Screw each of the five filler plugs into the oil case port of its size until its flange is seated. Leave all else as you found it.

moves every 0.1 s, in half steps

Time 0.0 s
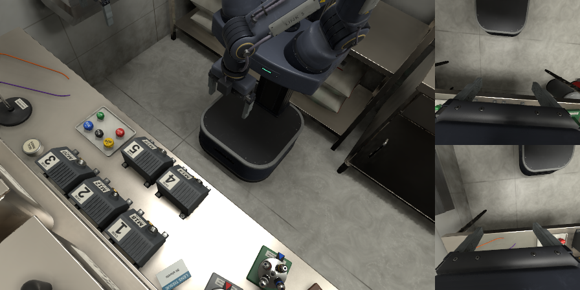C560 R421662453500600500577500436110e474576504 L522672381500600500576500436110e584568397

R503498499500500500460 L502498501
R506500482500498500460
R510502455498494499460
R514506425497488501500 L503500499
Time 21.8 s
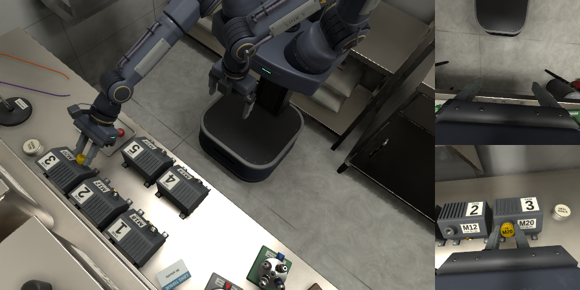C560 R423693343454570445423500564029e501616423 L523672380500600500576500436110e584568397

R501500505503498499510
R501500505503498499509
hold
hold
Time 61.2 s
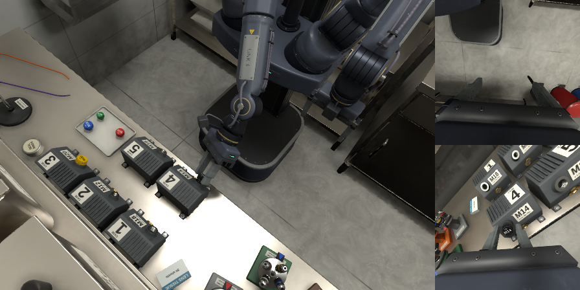C560 R505692332455571446463541584036e536601424 L588672365500600500576500436110e624561411

hold
hold
hold
R501498503488518486500
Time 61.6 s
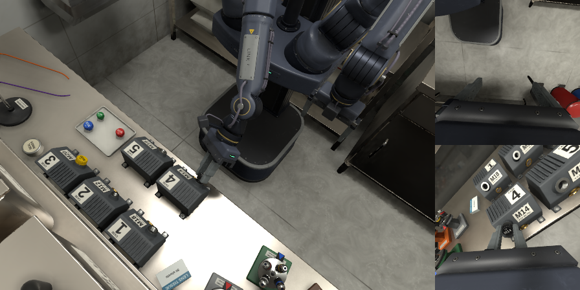C560 R505692332455571446463541584023e536601425 L588672365500600500576500436110e624561411

R501498503465552461500
R501498503451578441500
R501498503444586434500
R499498502444586434500
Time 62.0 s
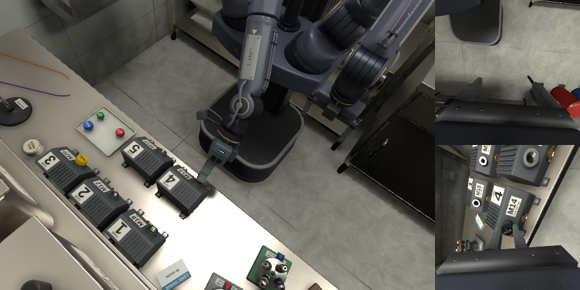C560 R505692332455571446523568570023e542603425 L588672365500600500576500436110e624561411

R499498502444586434500
R499498502446586435500
R499498502446584435500
R499498502446584435500
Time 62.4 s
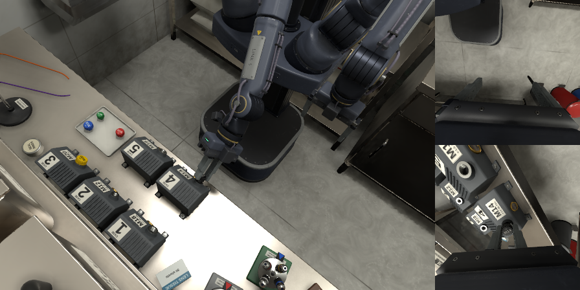C560 R505693332455571445582557506023e549605425 L588672365500600500576500436110e624561411

R499498502445586432500
R499498502445586432500
R499498502446584435500
R499498502446584435500
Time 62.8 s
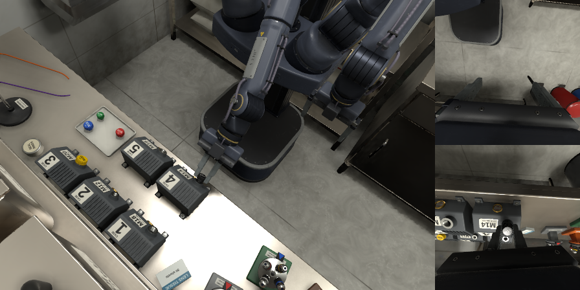C560 R505693332455571446578503438023e555609425 L588672365500600500576500436110e624561411

R499498502446584435500
R499498502446584435500
R499498502446584435500
R499498502445586432500
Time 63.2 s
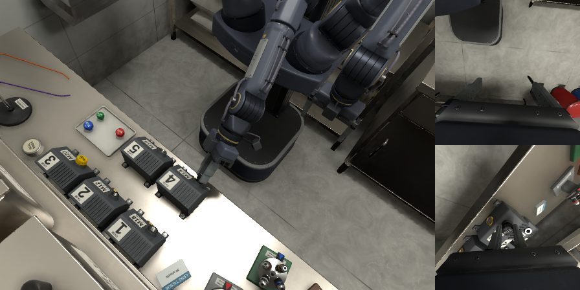C560 R505693332455571446516447417023e560613426 L588672365500600500576500436110e624561411

R499498502444584434500
R499498502446586435500
R499498502445586432500
R499498502444586434500
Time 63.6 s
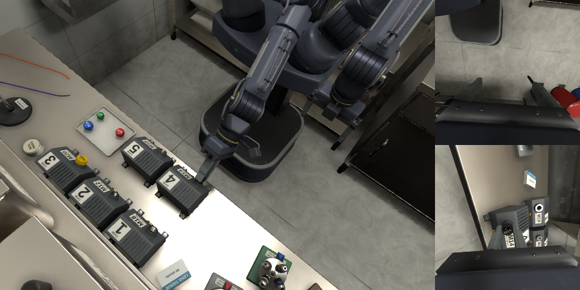C560 R505693332455571446441431458023e565618426 L588672365500600500576500436110e624561411

R499498502446586435500
R499498502458566449500
R499498502479532476500
hold
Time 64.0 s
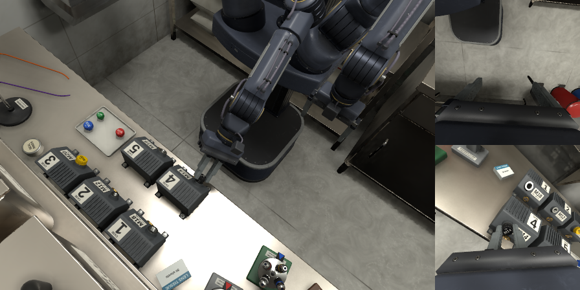C560 R505693332455571446413452511023e569623427 L588672365500600500576500436110e624561411

hold
R499498502500500500510
hold
hold
hold
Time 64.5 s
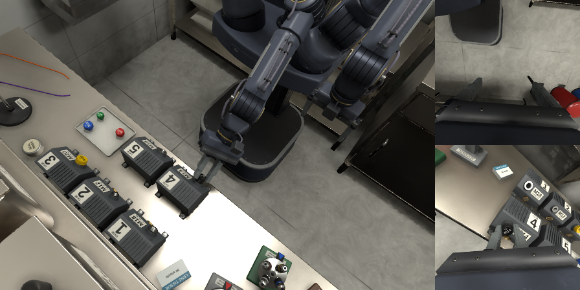C560 R505692332455571446413453512033e569623427 L588672365500600500576500436110e624561411

hold
hold
R500498504502494504500
R500498504521464527500
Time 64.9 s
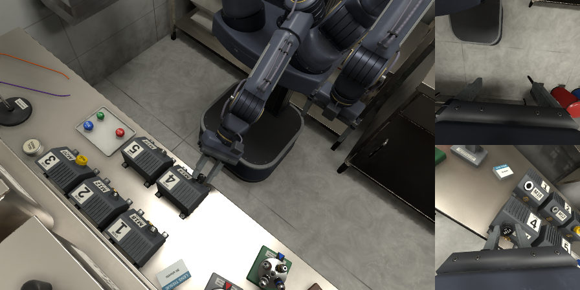C560 R505693331455571445413452509033e568623427 L588672365500600500576500436110e624561411

R501498503544432552500
R499498502553418564500
R499498502553414567500
R501498503553414567500
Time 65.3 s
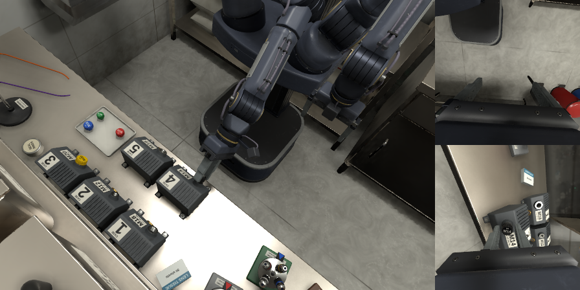C560 R505693332455571445452429448033e564617426 L588672365500600500576500436110e624561411

R501498503556414566500
R501498503556414566500
R501498503554414565500
R499498502553416564500
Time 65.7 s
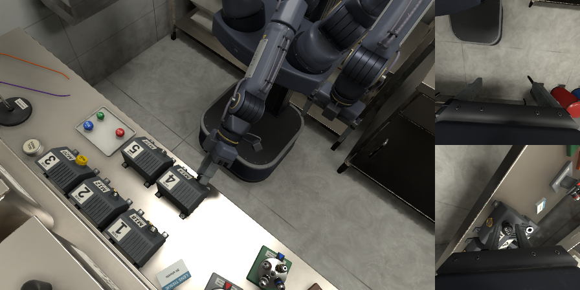C560 R505693332455571446530454416033e559612426 L588672365500600500576500436110e624561411

R499498502554416565500
R501498503553414567500
R500498504553416564500
R501498503554414565500
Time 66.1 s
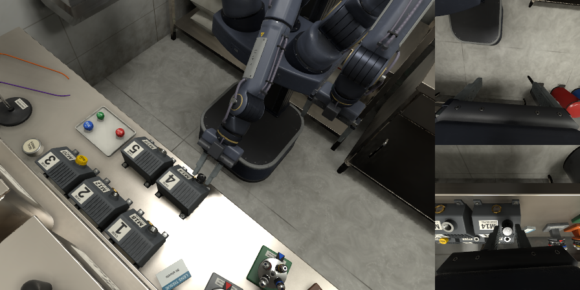C560 R505693332455571445584514448033e554608425 L588672365500600500576500436110e624561411

R499498502553416567500
R499498502553414567500
R499498502555414568500
R499496502554416565500
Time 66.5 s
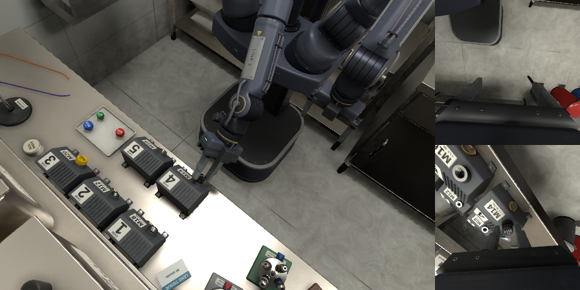C560 R505693332455571445575563519033e548605425 L588672365500600500576500436110e624561411

R501498503554416565500
R498498503554416565500
R499498502553412567500
R499498502553412567500
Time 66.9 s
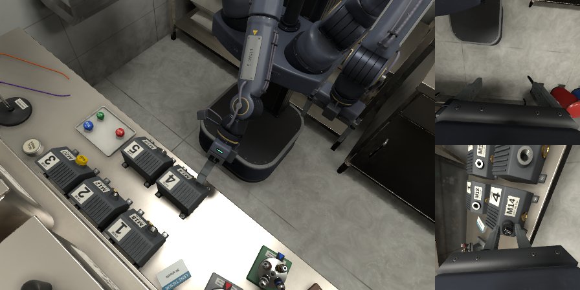C560 R505693332455571446510565575033e540602425 L588672365500600500576500436110e624561411

R501498503551420563467
R501498503532450540500
R501498503512480514500
hold
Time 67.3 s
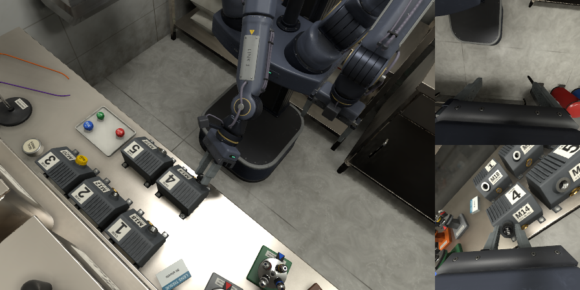C560 R505693332455571445462540583029e536602424 L588672365500600500576500436110e624561411

hold
hold
R499498502496506495500
R499498502477536472500
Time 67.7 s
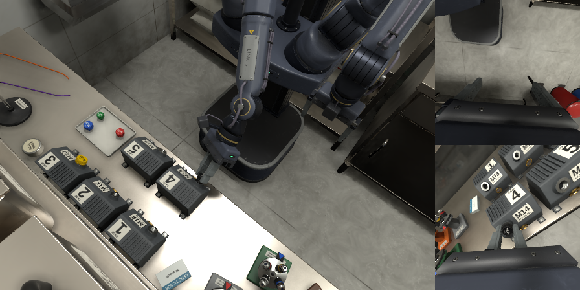C560 R505693332455571446464541584023e536602424 L588672365500600500576500436110e624561411

R499498502456568448500
R499498502447582436500
R499498502444586434500
R499498502444588434500
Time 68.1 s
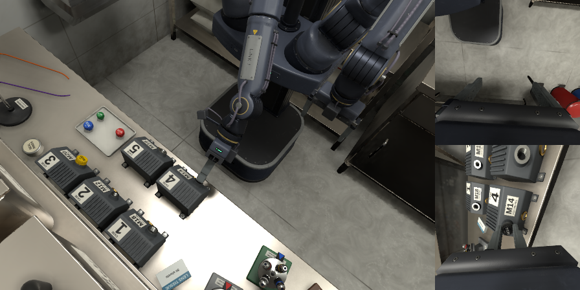C560 R505693332455571445533570563023e542603425 L588672365500600500576500436110e624561411

R499498502447584433500
R499498502446584435500
R499498502446584435500
R499498502445586432500
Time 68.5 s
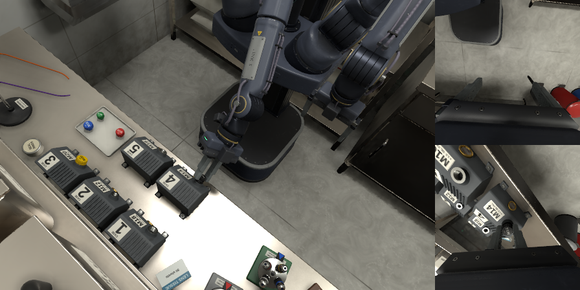C560 R505693332455571445585552497023e549605425 L588672365500600500576500436110e624561411

R499498502447586433500
R499498502446584435500
R499498502446584435500
R499498502447584433500
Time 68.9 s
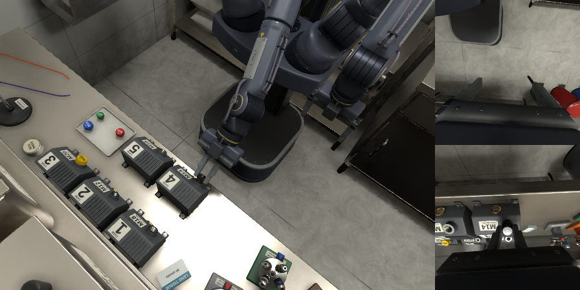C560 R505693332455571446574495432023e555609425 L588672365500600500576500436110e624561411

R499498502444586434500
R499498502446584435500
R499498502446584435500
R499498502446586435500
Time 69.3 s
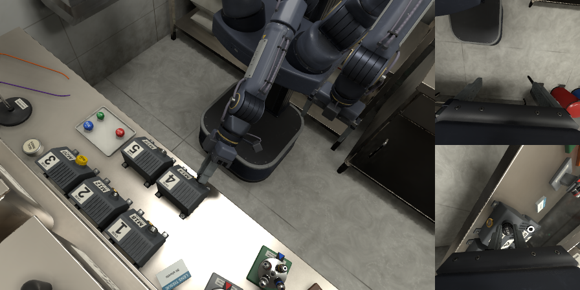C560 R505693331455571446506442419023e560613426 L588672365500600500576500436110e624561411

R499498502444586434500
R499498502446584435500
R499498502446584435500
R499498502444586434500
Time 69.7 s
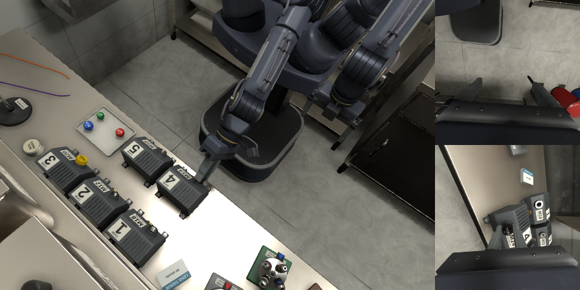C560 R505693331455571446435432466023e565619426 L588672365500600500576500436110e624561411

R499498502448580439500
R499498502467550462500
hold
hold
